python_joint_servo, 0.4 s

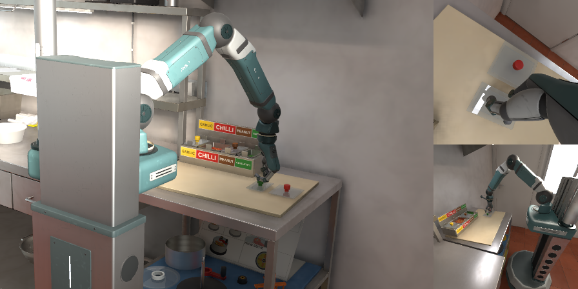R joints 18 47 95 39 85, 580 -129 853, 13 59 -80, -18 -78 -60, 0, tips 47 52 115, 21 42 64, 5 43 114. Torso joints 656. Base. Camera -958 -843 1395, 84 48 -25, 51 -86 5
arm.servo_j([0.309, 0.822, 1.649, 0.674, 1.481])
arm.gripper.move(0.000)
arm.move_thumb(0.047, 0.052, 0.115)
arm.move_index(0.021, 0.042, 0.064)
arm.move_middle(0.005, 0.043, 0.114)
torso.move(0.656)
base.move(0.000, 0.000, 0.000)

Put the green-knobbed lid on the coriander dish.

arm.servo_j([0.311, 0.863, 1.644, 0.629, 1.478])
arm.move_thumb(0.047, 0.050, 0.115)
arm.move_index(0.021, 0.041, 0.065)
arm.move_middle(0.005, 0.044, 0.114)
